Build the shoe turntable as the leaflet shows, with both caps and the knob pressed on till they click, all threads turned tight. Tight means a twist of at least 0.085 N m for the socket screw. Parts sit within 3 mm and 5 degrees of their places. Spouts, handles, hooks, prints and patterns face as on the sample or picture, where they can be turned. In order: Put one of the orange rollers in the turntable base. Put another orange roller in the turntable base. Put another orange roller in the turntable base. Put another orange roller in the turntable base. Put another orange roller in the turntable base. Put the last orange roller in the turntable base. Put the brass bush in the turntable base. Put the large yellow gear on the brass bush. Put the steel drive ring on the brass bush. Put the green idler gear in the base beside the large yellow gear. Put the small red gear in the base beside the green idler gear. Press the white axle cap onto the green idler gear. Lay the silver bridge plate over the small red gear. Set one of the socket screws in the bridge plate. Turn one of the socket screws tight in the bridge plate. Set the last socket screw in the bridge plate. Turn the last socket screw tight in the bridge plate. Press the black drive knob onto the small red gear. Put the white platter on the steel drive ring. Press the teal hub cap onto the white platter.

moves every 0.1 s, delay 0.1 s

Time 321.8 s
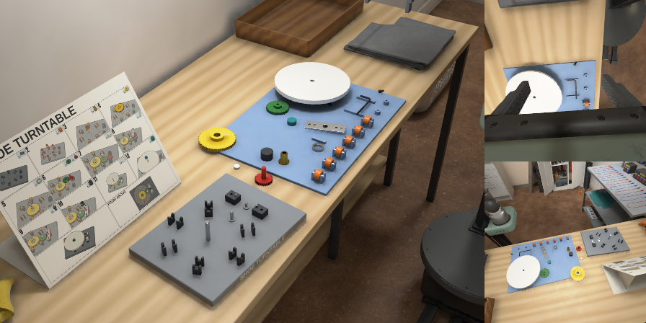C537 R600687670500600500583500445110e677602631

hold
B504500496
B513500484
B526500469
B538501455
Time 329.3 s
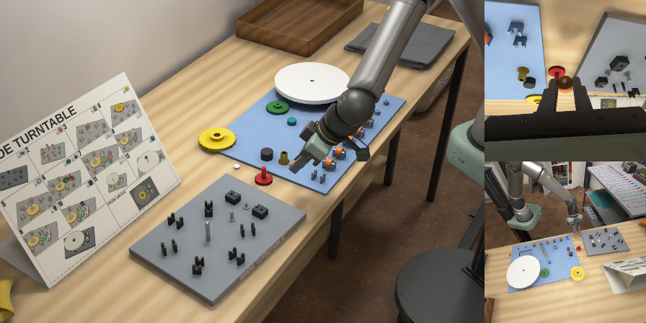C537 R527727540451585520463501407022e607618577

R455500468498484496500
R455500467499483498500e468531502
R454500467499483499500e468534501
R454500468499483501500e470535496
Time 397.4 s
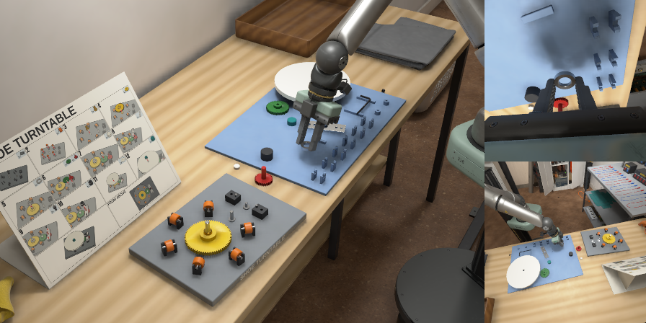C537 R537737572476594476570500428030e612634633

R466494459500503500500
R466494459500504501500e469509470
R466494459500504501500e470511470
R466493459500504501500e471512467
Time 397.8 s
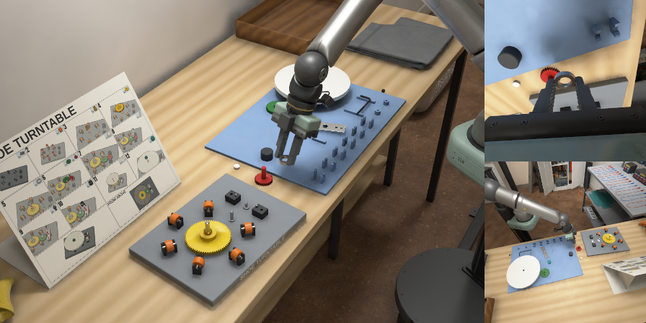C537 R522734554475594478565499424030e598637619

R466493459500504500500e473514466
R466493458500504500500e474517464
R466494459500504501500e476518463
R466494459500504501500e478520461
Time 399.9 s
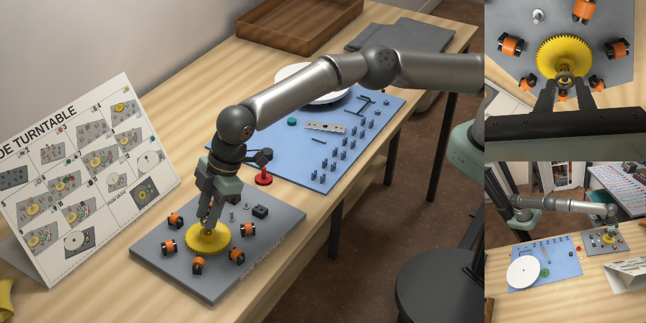C537 R479732499471594482552500415030e572673559

R500514500
R500510500
hold
hold
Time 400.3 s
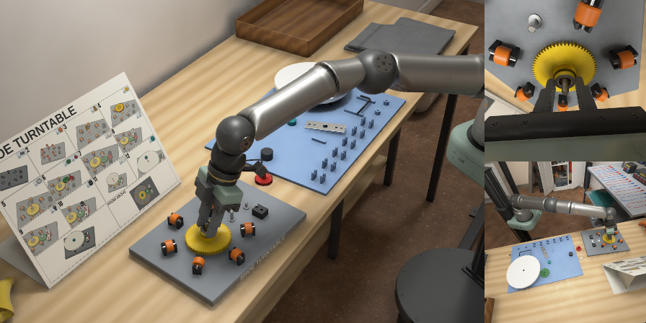C537 R479738499472594482552500415030e571675559

hold
R500500500500500500510
R500500500500500500509
hold
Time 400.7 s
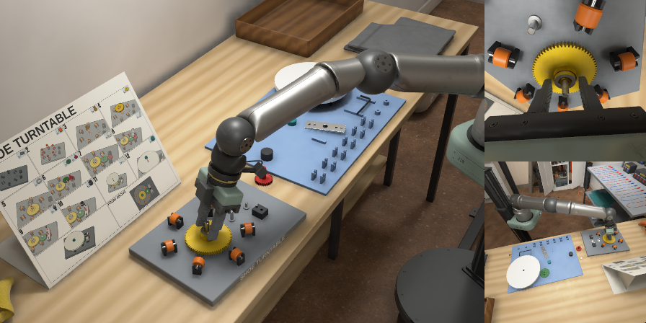C537 R479738499472594482552500415040e571675559

hold
R500498500
R500488501
R501477504
R507472518500500499500
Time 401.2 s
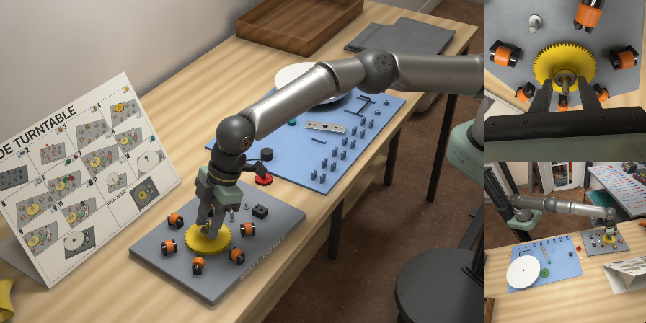C537 R479736499472594482552500415039e571674559

R512475534501499498500e504470541
R515481547
R517490550501499498500
R519496552502500497500
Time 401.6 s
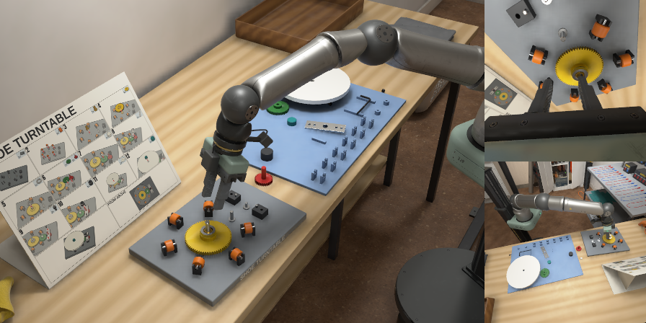C537 R483726512473595483553500415039e573662575

R519499552502500497500
R518500553502499497500
R518500552501499497500e515487541
R518500552502499497500e516489539
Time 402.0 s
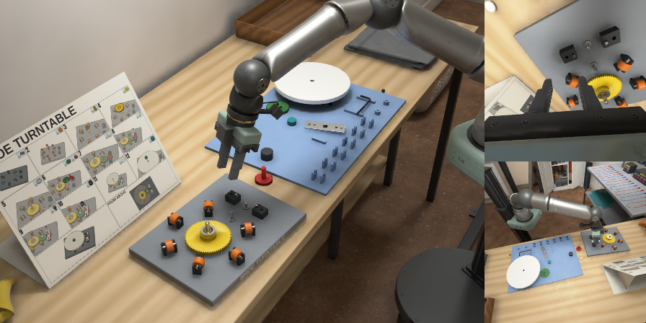C537 R491725536476596485554500416039e579651594

R518500552502499497500
R518500551502499497500
R519501552502499497500
R519500552502499497500
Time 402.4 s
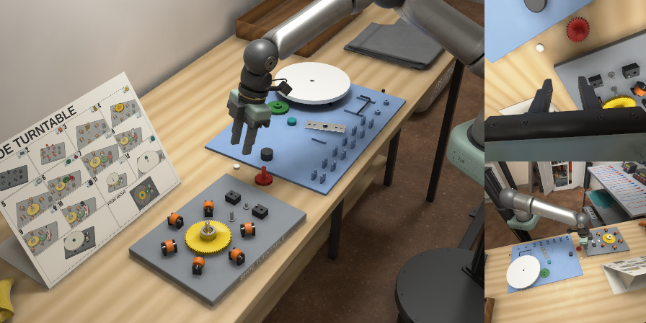C537 R499725559480597488555501416039e586646610

R518500552502499497500e520496530
R518500552501499497500
R518501552501499497500
R518500552502499497500
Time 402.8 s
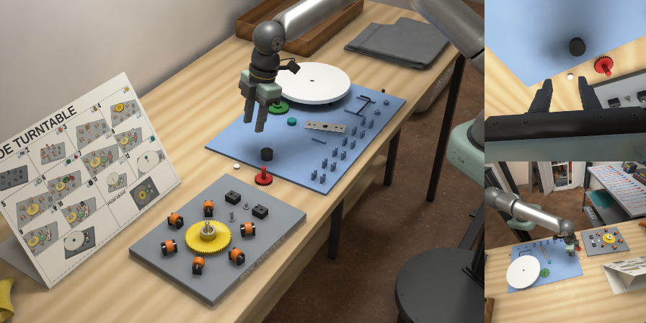C537 R506725582484598490556500417039e595643624

R518501552502499497500
R518503552502499497500e519501523
R518505552502500497500e518503522
R518509551501500497500e518504521
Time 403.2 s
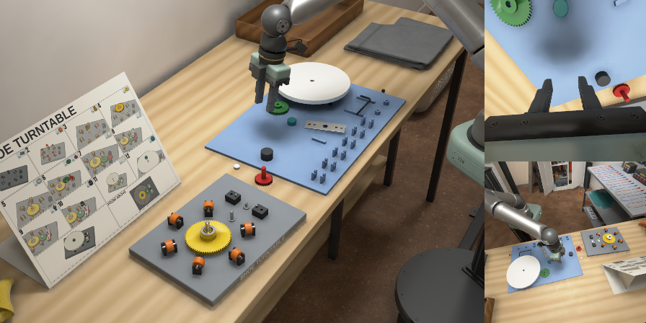C537 R514725605488599492558500418039e604642634

R518513549501499498500e516506520
R516520545501499498500e512510518
R513525538501500498500e508513516
R508525524501500499500e502512511
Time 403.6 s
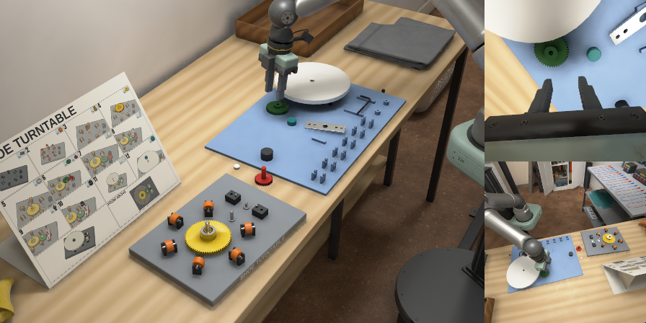C537 R521731627492599494558500419039e611645643

R503521511e499509506
R501512503e498505502
Re499501500
R500499499501500500500
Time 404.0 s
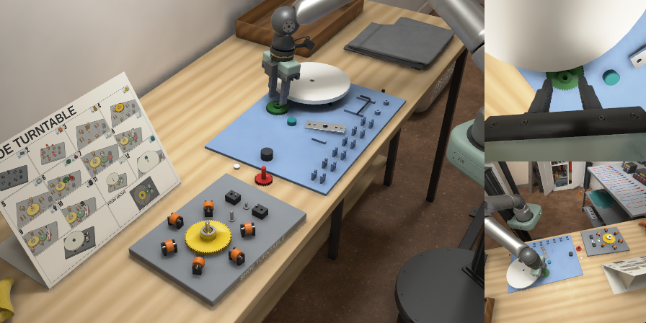C537 R523740634493600494559499419039e611649646

hold
R500501500
R500506501
R500511500
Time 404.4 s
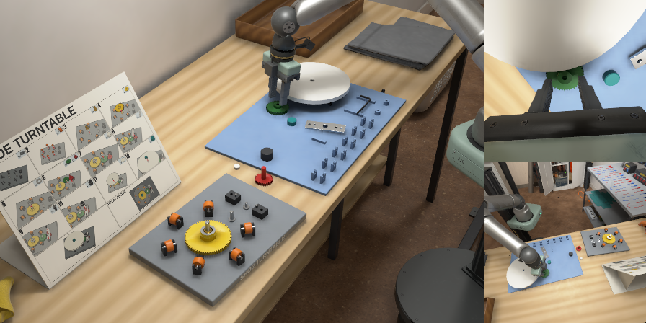C537 R523740633493600495559500419039e611649646

R500511499
R500509500
R500505500
hold
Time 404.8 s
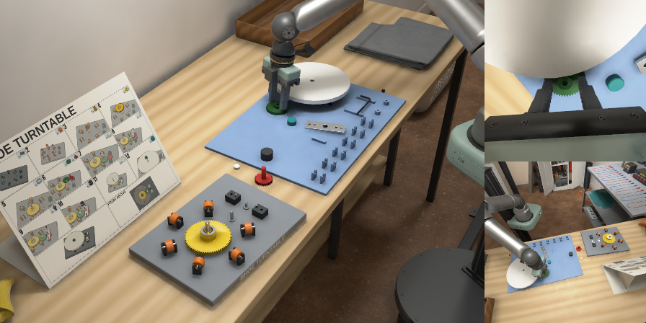C537 R523744633493600495558500419039e610650646

hold
hold
R500500500500500500461
hold
hold
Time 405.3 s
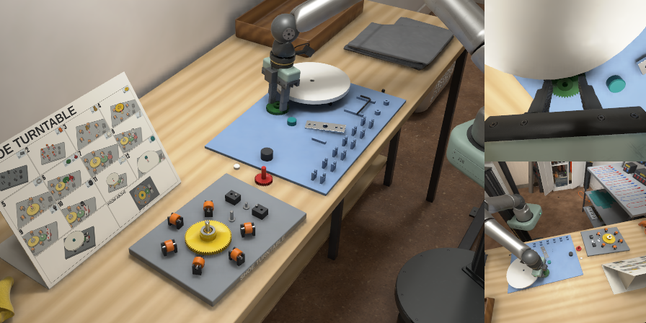C537 R523745633493600495558500419030e610650646

hold
R499500500
R497500499
R495499497
R493498496
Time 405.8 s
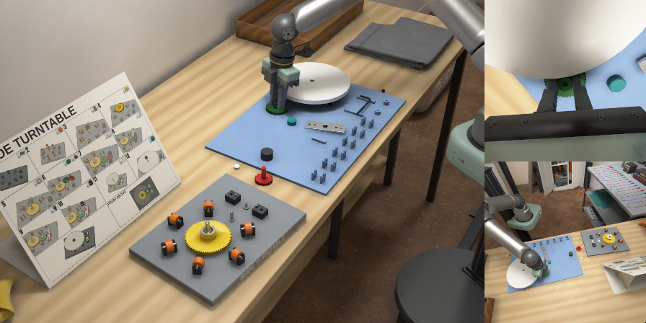C537 R523745633493600495558500419022e609651646

R494496497
R497488499
R498477499e504493499
R498467493e505489496
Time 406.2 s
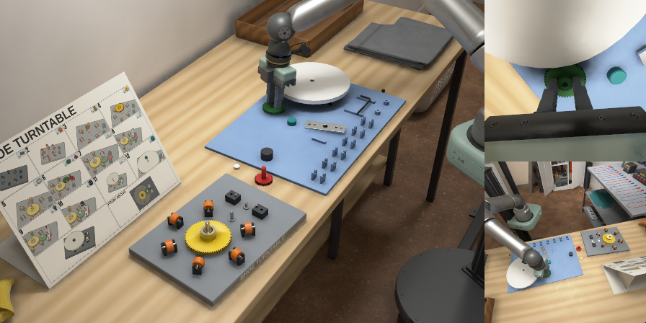C537 R520742632493600495558500419022e608650645

R496464485
R492473470500501500500
R489486457
R487496450500501499500
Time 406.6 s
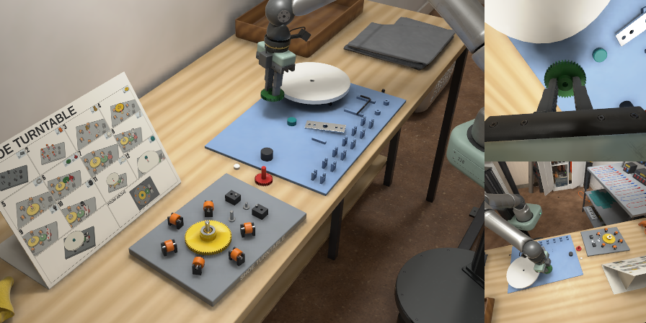C537 R518729625493600495558500418022e609645641

R487500449500501500500
R487502450500502500500e480501480
R487501450e480503480
R486501450499502500500e479503476
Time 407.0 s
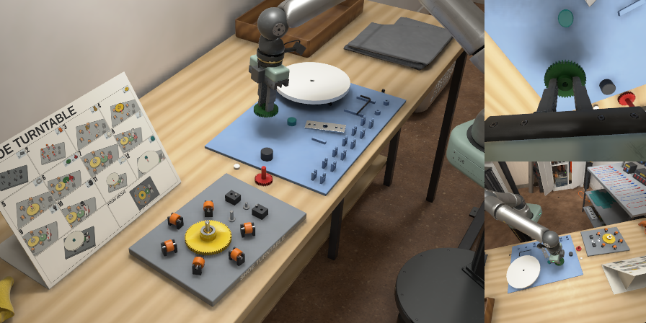C537 R513728603493600496556500417022e600643631

R487501450e480503474
R487501450500501501500e480504473
R487502449500502501500e479506472
R487502449500502500500e479508470
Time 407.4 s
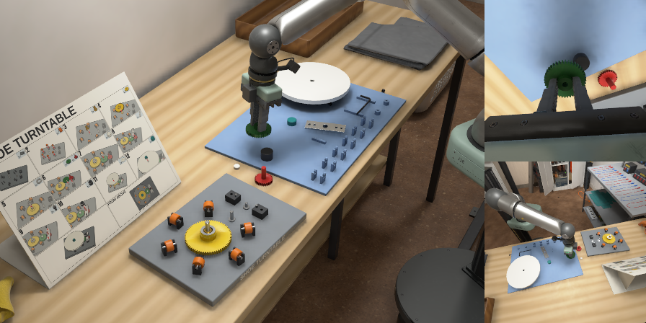C537 R508728580493600495554500416022e591645619

R487502450500502500500e480510469
R487501451
R487501450500501500500
R487501449500502500500
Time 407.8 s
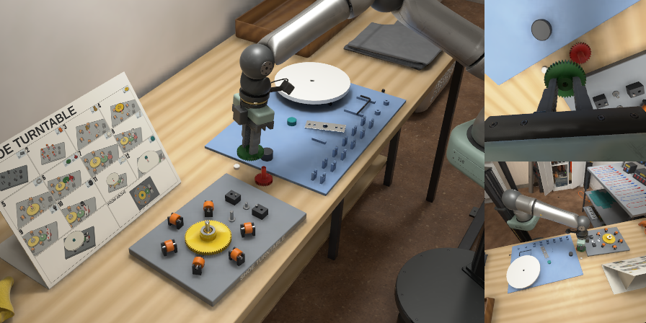C537 R503729558493600496552500415022e583649605

R487501450
R487501450500501501500
R487502450500501501500
R487504453e488524459
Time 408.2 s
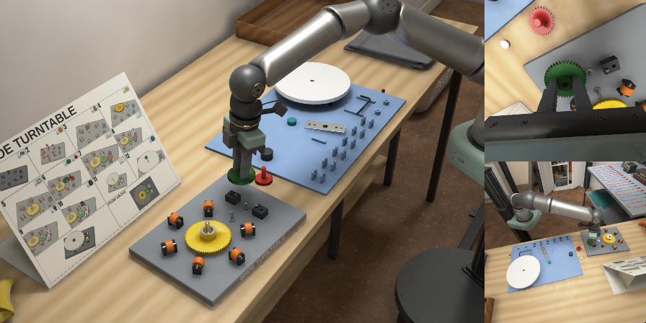C537 R497730536493600496550500413022e576655587

R489506458500501500500
R492510469
R495511481
R498507493
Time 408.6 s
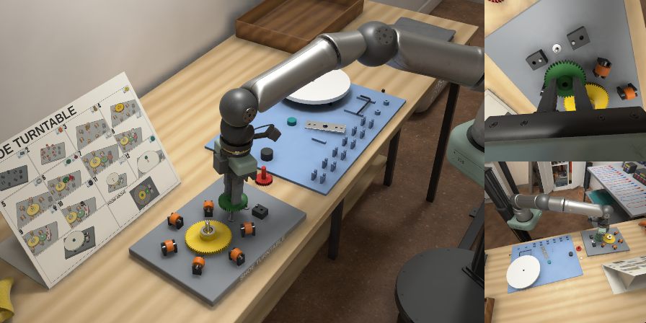C537 R493733517493600496549500413022e572665570

R500502498
hold
hold
R500505501
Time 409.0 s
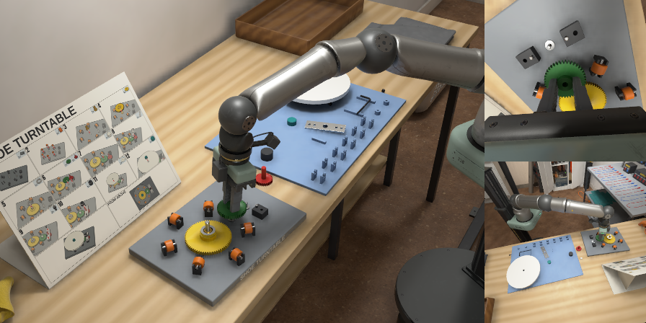C537 R493735515493600496549500413022e572667568

R499510501
R499513500500501501500
R500513500
R500510500499500500500
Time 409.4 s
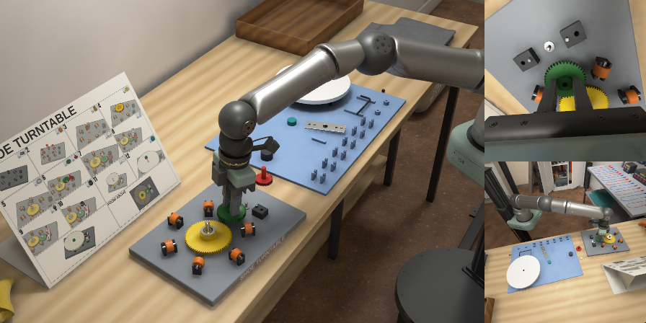C537 R493738515492600496548500412022e571668568

R500507500
R500503500500500500500
R500501500
hold
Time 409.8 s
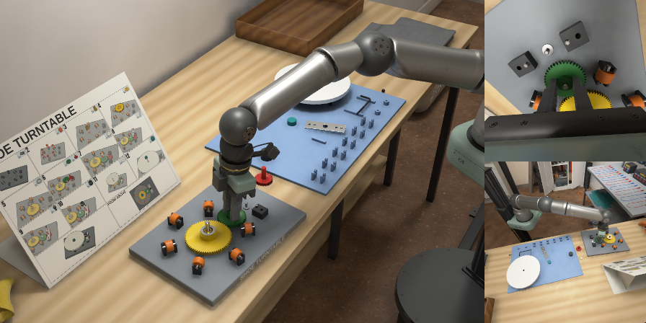C537 R493741516492600495548500412022e571669569

hold
R500500500500500500510
R500500500500500500507
hold
hold
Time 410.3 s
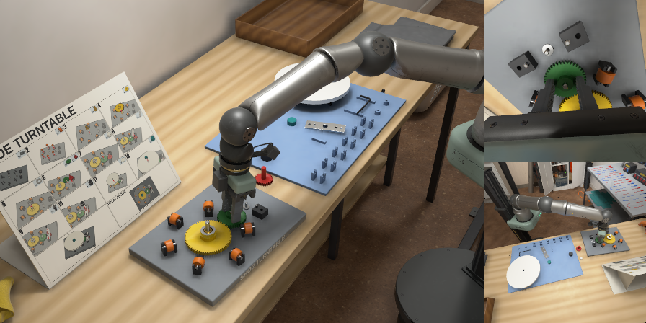C537 R493741516492600496548500412030e571669569

R500495500
R501485501
R505479510500501499500
R513482526501502498500
